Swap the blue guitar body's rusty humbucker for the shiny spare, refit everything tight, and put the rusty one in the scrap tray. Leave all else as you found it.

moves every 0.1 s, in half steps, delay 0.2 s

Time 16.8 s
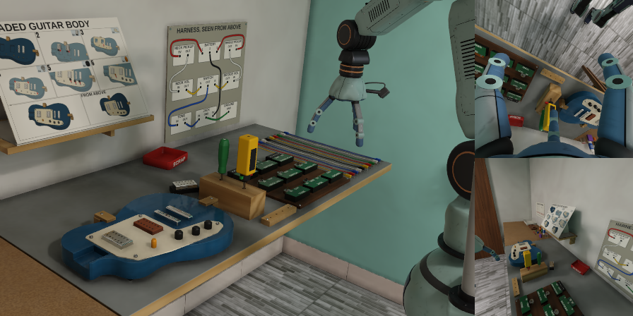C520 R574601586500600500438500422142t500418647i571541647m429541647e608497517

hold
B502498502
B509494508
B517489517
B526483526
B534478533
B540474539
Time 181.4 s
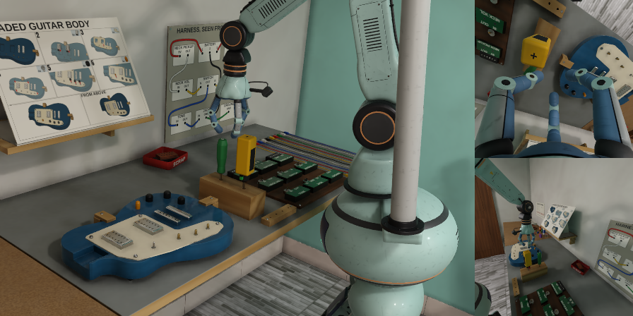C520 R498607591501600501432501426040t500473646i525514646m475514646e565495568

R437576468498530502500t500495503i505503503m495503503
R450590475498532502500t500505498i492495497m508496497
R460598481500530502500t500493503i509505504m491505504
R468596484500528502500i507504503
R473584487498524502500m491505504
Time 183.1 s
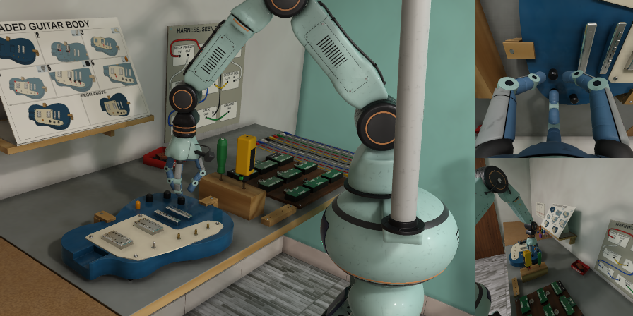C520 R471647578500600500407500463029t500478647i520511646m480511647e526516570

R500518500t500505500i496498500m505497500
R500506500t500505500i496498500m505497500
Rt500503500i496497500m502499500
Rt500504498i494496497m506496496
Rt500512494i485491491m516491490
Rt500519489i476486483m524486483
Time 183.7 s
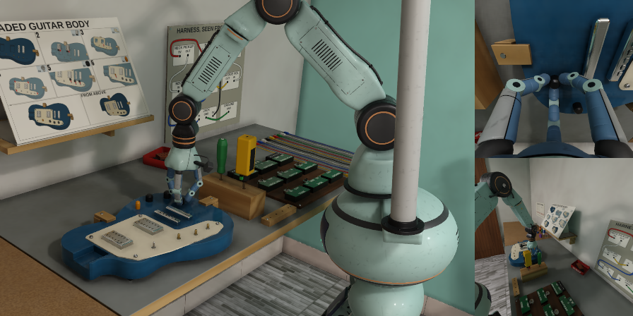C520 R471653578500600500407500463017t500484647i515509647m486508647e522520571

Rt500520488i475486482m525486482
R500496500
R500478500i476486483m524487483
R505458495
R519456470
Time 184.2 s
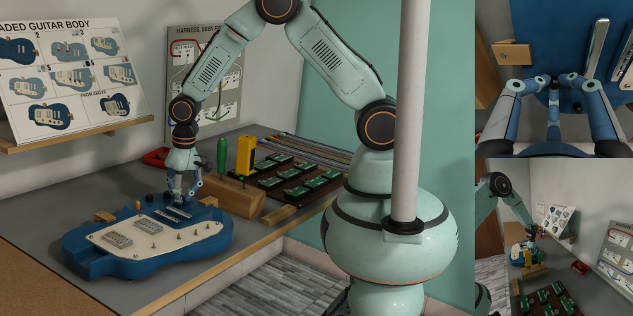C520 R471653578500600500407500463013t500486646i513508646m488507646e523520571

R534464442
R542478424
R549490417
R549496417
R545496420
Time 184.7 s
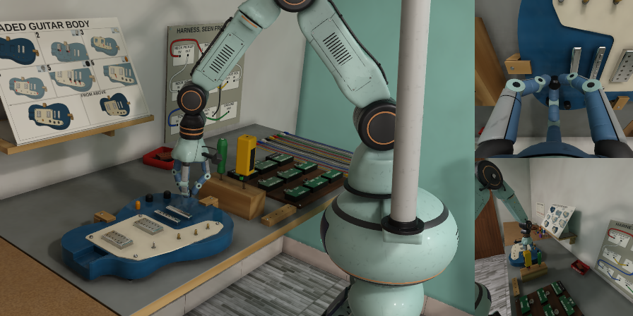C520 R479643565500600500407500464013t500486646i513508646m488507646e532511564

R539498431
R534498442
R524498459
R517498472
R507498486
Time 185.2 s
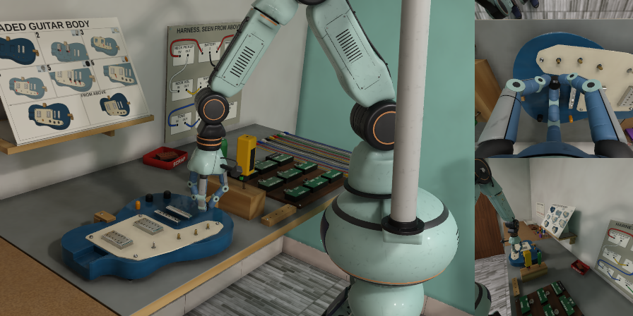C520 R490643546500600501407500463013t500486646i513508646m488507646e537507556

hold
R500500500
hold
hold
hold
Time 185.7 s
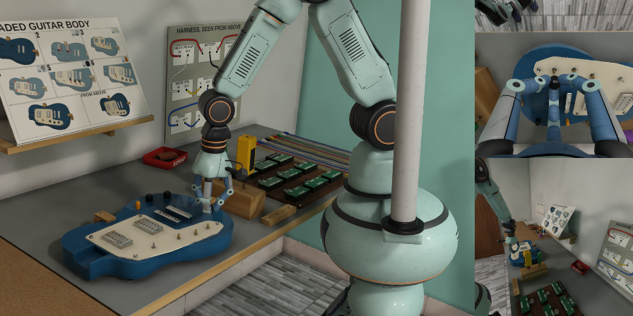C520 R491642544500600500407500463013t500486646i513508646m488507646e538507555

hold
R500522500
R500542500
R498540502
R498526502
R500514500
hold
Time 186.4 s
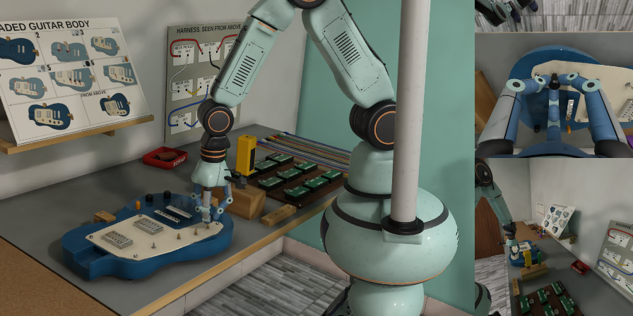C520 R491649544501600500407501463013t500486646i513508646m488507646e533510555

hold
hold
R500510500t500523486i471482477m529484478
R500520500t500524485i470481476m530484477
R500522500i470481475
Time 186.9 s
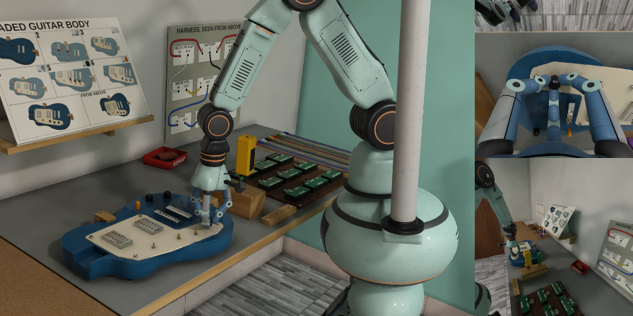C520 R491651544500600500407500463013t500486646i513508646m488507645e531512554

R500520500
hold
R502516498500500500500t500524485i471482477m529483476
R502514498
R502510500
R500506498
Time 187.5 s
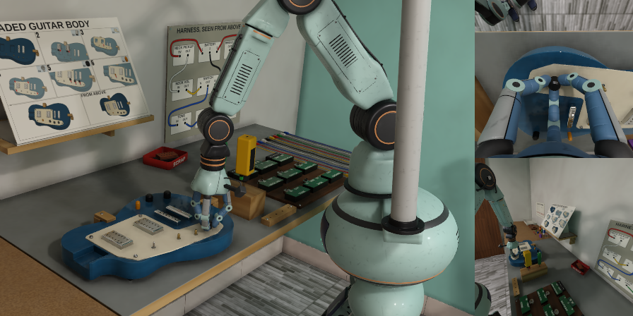C520 R491653544500600500407500463012t500487645i513508645m488507645e530513554

R500502498
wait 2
R502502500t500513493i484490490m517491490
R502500500t500500501i499500500m501500500
R500498498t500498500i501501500m499501500
R500492500t500496500i503502500m497501500
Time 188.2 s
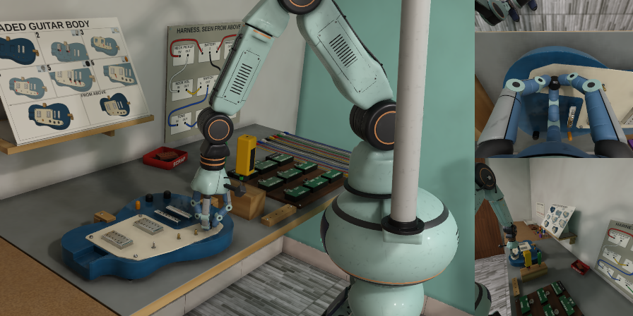C520 R491653544500600500407500463013t500486645i513508645m488507645e530513554

R497470505t500492500i506503500m494503500
R491448514t500492500i508504500m493505500
R470458543i505502501m494504501
R447482574m497502501
R435496586t500499501
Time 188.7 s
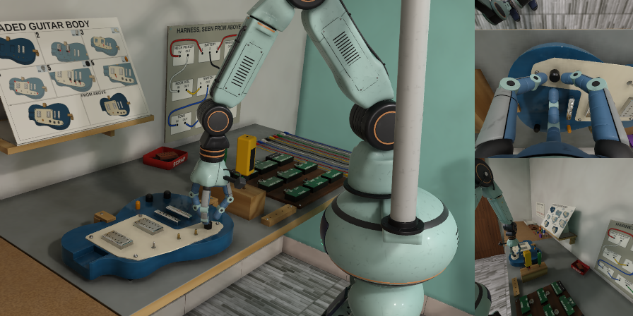C520 R490646545500600500407500463028t500478646i520512646m481510646e535509556

R434500588
R436500588
R436500590
R439500583
R445500574
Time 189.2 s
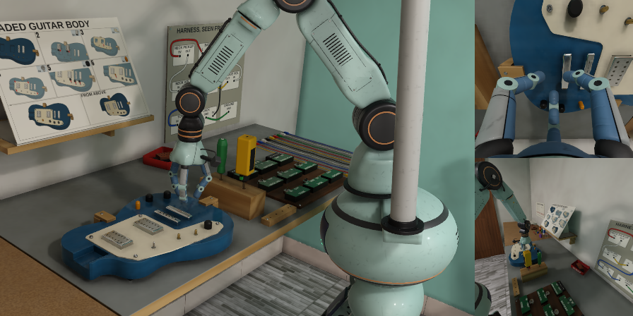C520 R474644568500600499407500463034t500475647i522513647m478512647e529514566

R460500557
R475500538
R487500517
hold
hold
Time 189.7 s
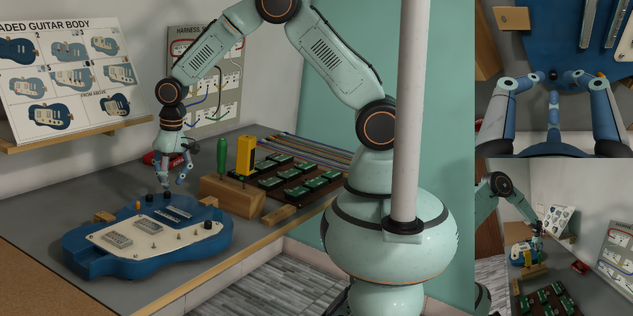C520 R461644585500600499407500463034t500475647i522513647m478512647e523521574

hold
hold
R500520500t500506500i496498500m505497500
R498540502500498500500
R498544502t500506500i496497500m505497500
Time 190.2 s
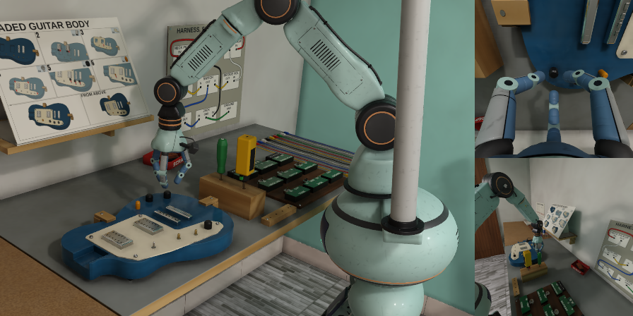C520 R461644586500600500407500463034t500475647i522513647m478512647e522521574

R498534500t500506500i496497500m505497500
R500518500t500506500i496497500m505497500
R500506500500500502500t500506500i496498500m505497500
Rt500501499i499500499m501499499
Rt500508495i489494494m511494493
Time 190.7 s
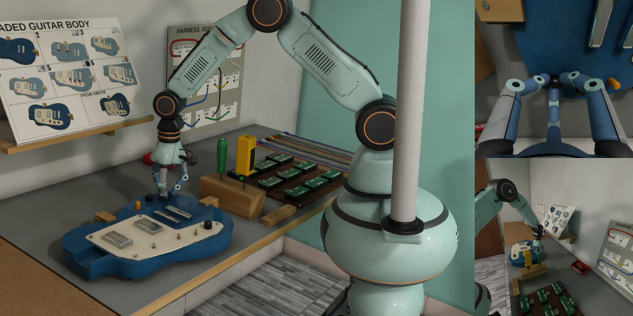C520 R460653586500600500407500463017t500485647i516509647m486508647e518526575

Rt500516491i480488488m520488487
Rt500521487i474485482m526485481
Rt500520488
R500494500i475486483
R500474498t500519489m525486482
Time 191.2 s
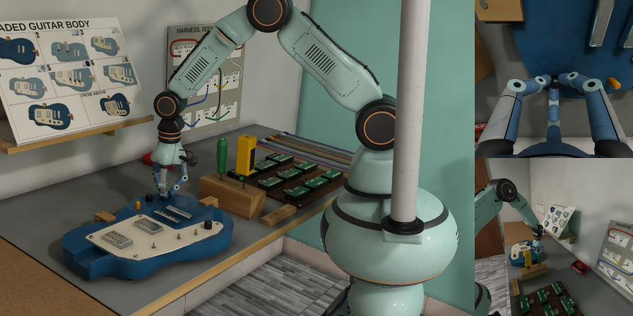C520 R460653586499600500407499463013t500487646i515508646m488507646e518526575

R504454491
R519456464
R534468432
R540482411
R542492404
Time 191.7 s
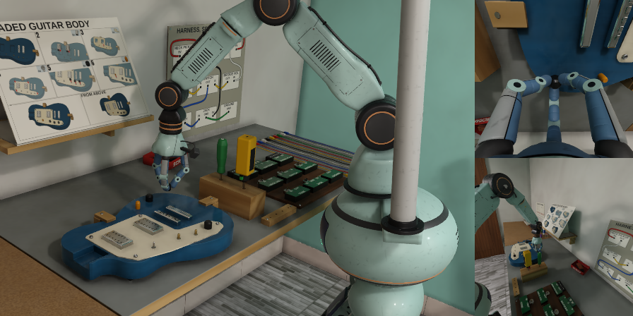C520 R462646583499600500407499463013t500487645i515508646m488507646e523520573

R544498404
R547498405
R545496406
R543496408
R539498419
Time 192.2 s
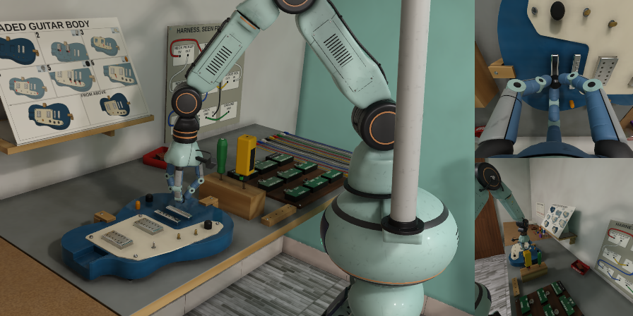C520 R474643557499600501407499463013t500487645i515508646m488507646e530513561

R532498433
R523498451
R516500468
R507500484
R501500494498500498500
